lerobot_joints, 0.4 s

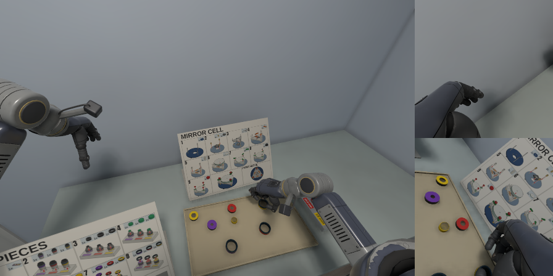R joints 93 40 -87 100 60 -69 -33, 432 -311 94, -1 0 -100, 85 53 -1, 19, tips 17 23 106, 17 70 108, 7 44 74, -10 40 66, -21 39 60. L joints 39 77 -52 92 51 -98 34, 568 210 364, 0 0 -100, -100 0 0, 96, tips 15 12 123, 21 -106 124, 4 -106 125, -13 -107 122, -28 -104 102. Torso joints 684. Base. Camera 117 -21 717, 76 -19 -63, -24 -97 0
{"right_j1.pos": 92.9, "right_j2.pos": 40.4, "right_j3.pos": -86.6, "right_j4.pos": 100.4, "right_j5.pos": 60.2, "right_j6.pos": -68.5, "right_j7.pos": -32.7, "right_grip.pos": 20, "right_thumb_x.pos": 16.7, "right_thumb_y.pos": 23.0, "right_thumb_z.pos": 106.1, "right_index_x.pos": 16.8, "right_index_y.pos": 70.1, "right_index_z.pos": 107.9, "right_middle_x.pos": 6.5, "right_middle_y.pos": 43.6, "right_middle_z.pos": 74.1, "right_ring_x.pos": -9.8, "right_ring_y.pos": 40.2, "right_ring_z.pos": 66.0, "right_little_x.pos": -21.5, "right_little_y.pos": 38.7, "right_little_z.pos": 59.8, "left_j1.pos": 38.7, "left_j2.pos": 77.3, "left_j3.pos": -52.1, "left_j4.pos": 92.2, "left_j5.pos": 50.5, "left_j6.pos": -98.2, "left_j7.pos": 34.1, "left_grip.pos": 100, "left_thumb_x.pos": 15.1, "left_thumb_y.pos": 12.0, "left_thumb_z.pos": 123.1, "left_index_x.pos": 21.1, "left_index_y.pos": -105.7, "left_index_z.pos": 124.2, "left_middle_x.pos": 4.0, "left_middle_y.pos": -106.2, "left_middle_z.pos": 125.3, "left_ring_x.pos": -12.5, "left_ring_y.pos": -106.9, "left_ring_z.pos": 121.5, "left_little_x.pos": -28.1, "left_little_y.pos": -104.4, "left_little_z.pos": 102.2, "t1.pos": 684.2, "forward.pos": 0.0, "left.pos": 0.0, "turn_left.pos": 0.0}

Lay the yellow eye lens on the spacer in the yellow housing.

{"right_j1.pos": 88.5, "right_j2.pos": 32.9, "right_j3.pos": -94.0, "right_j4.pos": 105.7, "right_j5.pos": 45.6, "right_j6.pos": -66.1, "right_j7.pos": -20.1, "right_grip.pos": 19, "right_thumb_x.pos": 16.6, "right_thumb_y.pos": 23.0, "right_thumb_z.pos": 106.1, "right_index_x.pos": 16.5, "right_index_y.pos": 70.1, "right_index_z.pos": 107.8, "right_middle_x.pos": 5.7, "right_middle_y.pos": 43.8, "right_middle_z.pos": 73.7, "right_ring_x.pos": -9.8, "right_ring_y.pos": 40.2, "right_ring_z.pos": 65.7, "right_little_x.pos": -21.1, "right_little_y.pos": 39.2, "right_little_z.pos": 59.5, "left_j1.pos": 38.6, "left_j2.pos": 77.3, "left_j3.pos": -52.0, "left_j4.pos": 92.2, "left_j5.pos": 50.6, "left_j6.pos": -98.3, "left_j7.pos": 34.1, "left_grip.pos": 100, "left_thumb_x.pos": 15.1, "left_thumb_y.pos": 12.0, "left_thumb_z.pos": 123.1, "left_index_x.pos": 21.1, "left_index_y.pos": -105.7, "left_index_z.pos": 124.2, "left_middle_x.pos": 4.0, "left_middle_y.pos": -106.2, "left_middle_z.pos": 125.3, "left_ring_x.pos": -12.5, "left_ring_y.pos": -106.9, "left_ring_z.pos": 121.5, "left_little_x.pos": -28.1, "left_little_y.pos": -104.4, "left_little_z.pos": 102.2, "t1.pos": 683.7, "forward.pos": 0.0, "left.pos": 0.1, "turn_left.pos": 0.0}
